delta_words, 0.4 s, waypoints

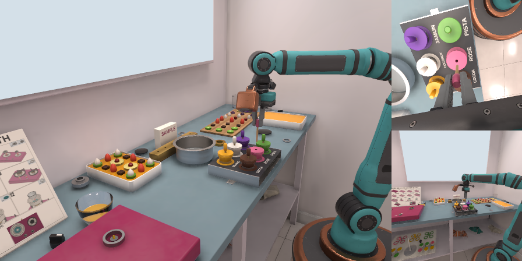R 231 330 1001, 0 100 0, 85 0 -53, 14. Base. Camera 524, -1 33 94, 100 2 0

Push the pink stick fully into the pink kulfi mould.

R left 1 down 36 away 1 close 14 B500500500
